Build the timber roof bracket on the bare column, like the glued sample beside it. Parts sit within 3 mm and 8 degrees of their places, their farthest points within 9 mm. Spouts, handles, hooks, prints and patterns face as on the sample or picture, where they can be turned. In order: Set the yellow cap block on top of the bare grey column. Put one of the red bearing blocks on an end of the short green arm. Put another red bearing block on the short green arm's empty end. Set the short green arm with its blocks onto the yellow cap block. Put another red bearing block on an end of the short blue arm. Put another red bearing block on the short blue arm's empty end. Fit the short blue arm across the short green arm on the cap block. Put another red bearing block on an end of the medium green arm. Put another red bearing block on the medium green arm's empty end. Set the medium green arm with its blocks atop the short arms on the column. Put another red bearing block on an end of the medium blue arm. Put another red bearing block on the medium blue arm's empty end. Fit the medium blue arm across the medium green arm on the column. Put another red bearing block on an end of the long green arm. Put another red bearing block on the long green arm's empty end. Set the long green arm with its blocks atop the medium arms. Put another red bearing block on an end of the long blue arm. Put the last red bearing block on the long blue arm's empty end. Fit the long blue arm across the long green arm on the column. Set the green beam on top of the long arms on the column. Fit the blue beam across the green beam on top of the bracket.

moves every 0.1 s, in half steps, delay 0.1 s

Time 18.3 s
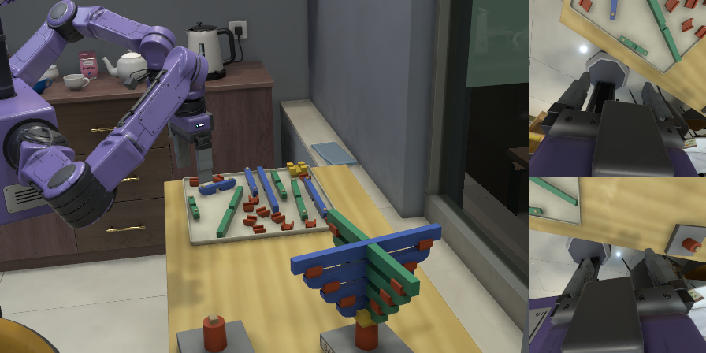C523 R460632572500600500550500414094e418614509 L434637658500600500551500414094e368573709

hold
R500496500 L500496500
R500486500e500488500 L500486500e500488500
R500472500e500472500 L500472500e500472500
R500456500e500456500 L500458500e500456500
R498442500e502448500 L498444500e500446500
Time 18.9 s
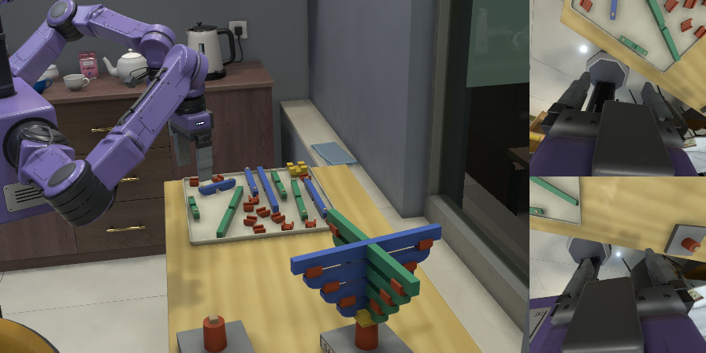C523 R460631572500600500550500414094e418612509 L434635658500600500551500414094e368572709

R498430502e505442503 L498430500e498440498
R500432502e505442503 L500430500e498440498
R500440502e502444500 L500438500e498442500
R500444500e500444500 L500446500e500444500
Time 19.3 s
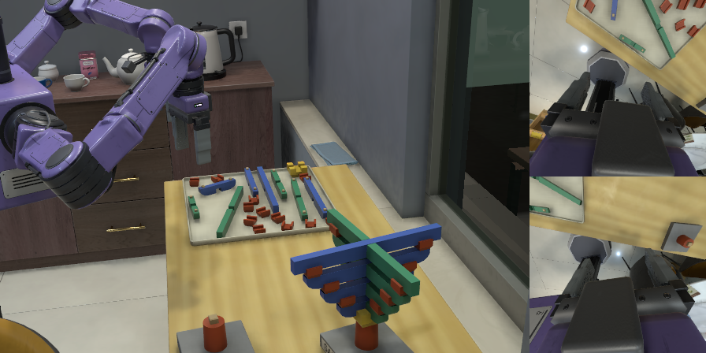C523 R460621572500600500550500414094e419604509 L434625658500600500551500414094e367563709

R500444500e500444500 L500446500e500444500
R500442500e500444500 L500444500e500444500
R500442500e502444500 L500442500e500444500
R500444500e500444500 L500444500e500444500
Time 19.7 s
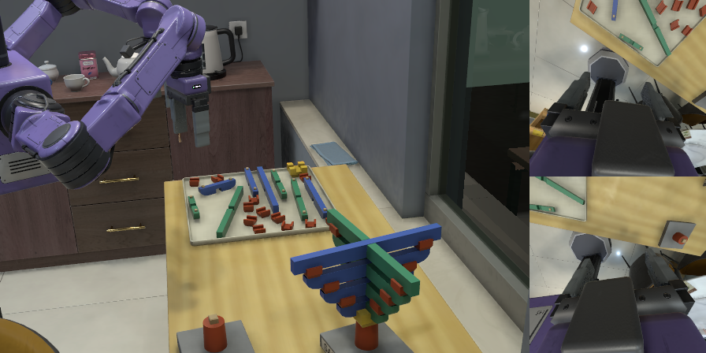C523 R460612572500600500550500414094e419595509 L434617658500600500551500414094e367554709

R500444500e500444500 L500444500e500444500
R500444500e500444500 L500444500e500444500
R500444500e500444500 L498444502e500444500
R500446500e500444500 L498446502e500444500
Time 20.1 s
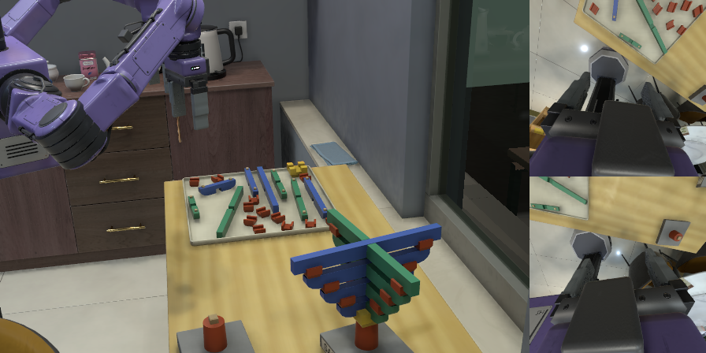C523 R460603572500600500550500414094e419586509 L434608658500600500551500414094e367545709

R500446502e500444500 L498446502e500444502
R500452502e496444497 L500452500e502446502
R500462500e493448496 L500462500e504454503
R498476500 L500478500e504470501
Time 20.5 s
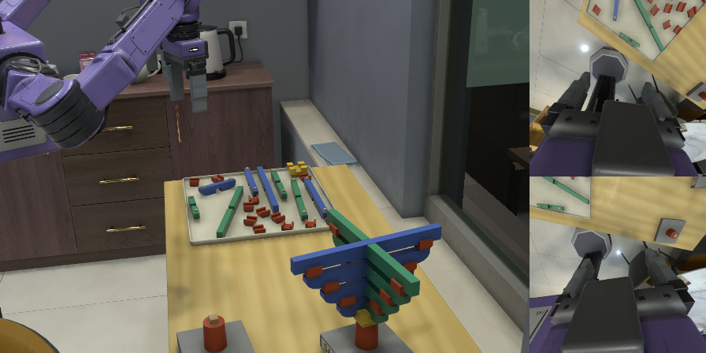C523 R460594572500600500550500414094e419577509 L434599658500600500551500414094e367536709

L500490500
hold
hold
hold
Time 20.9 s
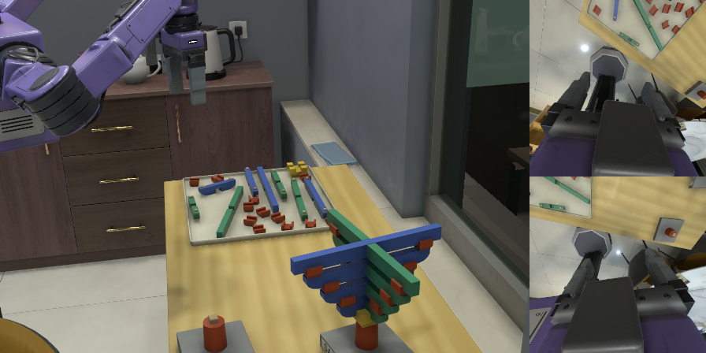C523 R460591572500600500550500414094e418573509 L434596658500600500551500414094e368533709

R500500500 B500500502
B500500511
B500500524
B500500538
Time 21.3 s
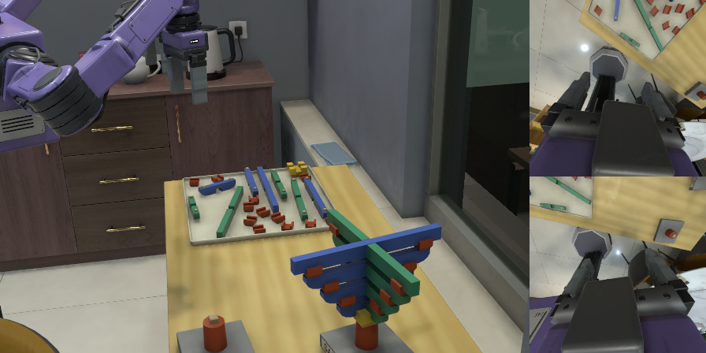C523 R461591574500600500552500415094e419573510 L433596660500600500552500415094e367533709

R501498506 L499500506 B500500550
B500500560
B500500568
B500500574
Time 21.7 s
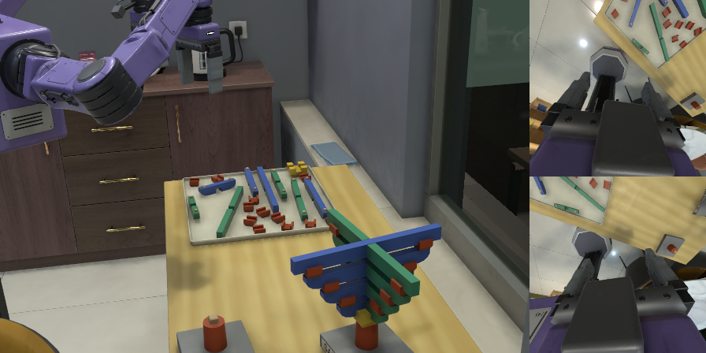C523 R466591594500600500564500423094e433573522 L426596674500600500565500424094e354532713

L498498502 B500500577
R500500502 B500500578
B500500577
B500500574
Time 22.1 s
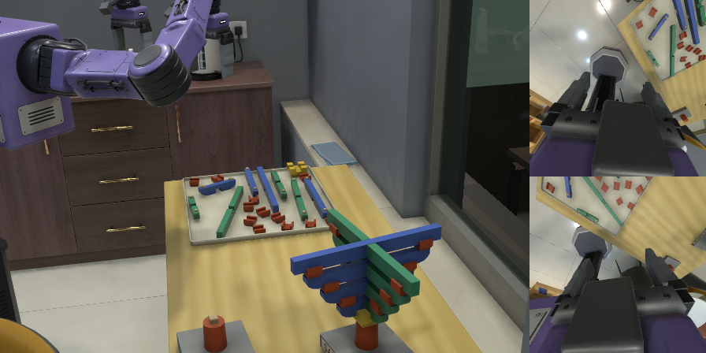C523 R468591624500600500580500440094e452573546 L410596693500600500580500440094e332532714

B500500567
R498498498 B500500558
B500500547
L501500496 B500500536
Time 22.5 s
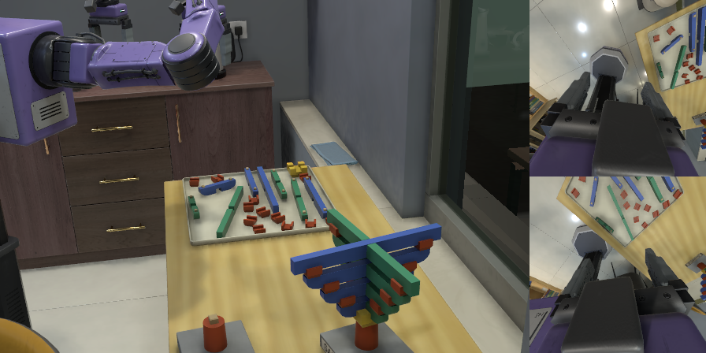C523 R464591648500600500590500456094e464573570 L394596706500600500590500456094e313532711

R501500496 L503500496 B500500523
hold
R503500496 B506500501
B518500499
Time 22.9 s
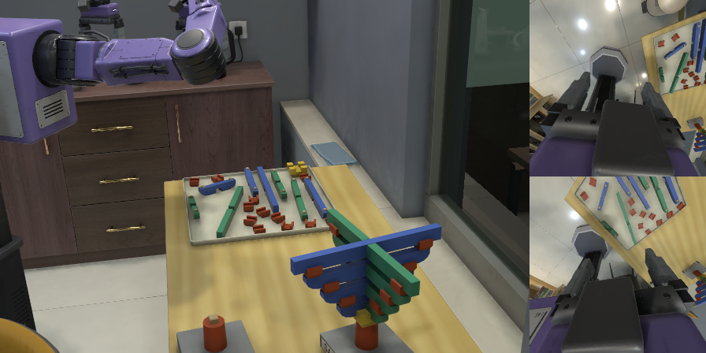C523 R462591655500600500592500461094e467573580 L389596709500600500592500462094e306532709

B531500499
B543500500
R504504513 B552500500
B560500501
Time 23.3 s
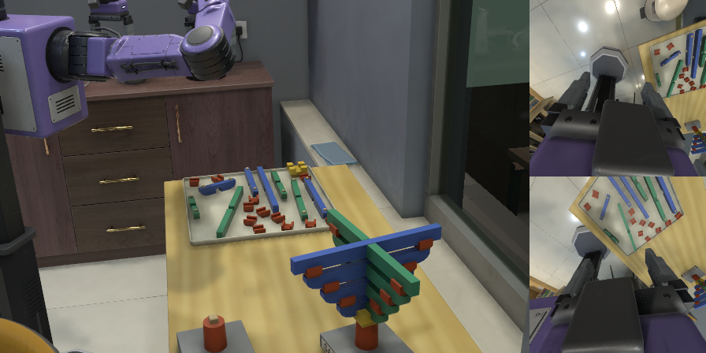C523 R468591667500600501592500461094e471573589 L395596721500600500592500461094e310532720

B564500500
B566500500
B566500500
B563500501
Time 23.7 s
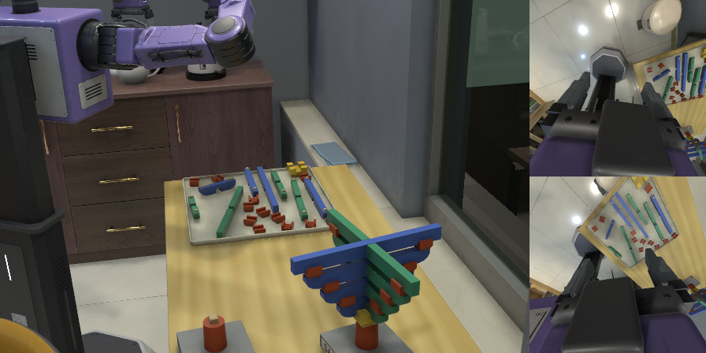C523 R478591693500600500592500461094e481573614 L406596746500600500592500461094e321532744

L500500500 B557500501
B548500500
B538500500
B525500500
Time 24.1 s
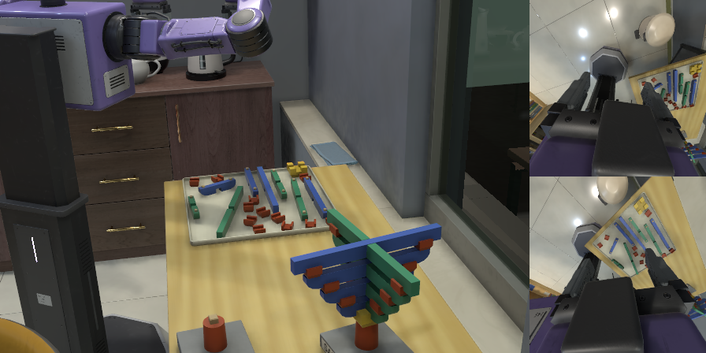C523 R488592716500600500592500461094e492573640 L415597770500600500592500462094e331533770

B512500500
B503500496
B500500487
B500500474
